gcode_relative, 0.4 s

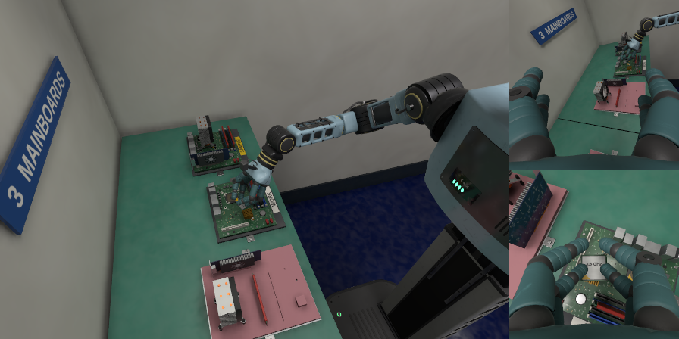R 504 -347 103, 63 24 -74, 35 -94 -1, 10, tips 19 -13 131, 19 13 131, -19 15 132, -19 -16 132. L 424 224 417, 38 -91 -18, -88 -30 -36, 112, tips 19 66 131, 19 -66 131, -19 -66 131, -19 66 131. Base. Camera 611 205 813, -18 -67 -72, -96 27 -1

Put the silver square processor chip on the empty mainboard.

T1 G91 G1 X16.5 Y-60.3 Z-36.0 A-0.1 B0.1 C-13.8 S10.2
T1 M100 (middle) 0.0 -1.4 -0.2
T1 M100 (ring) 0.0 2.7 -1.6
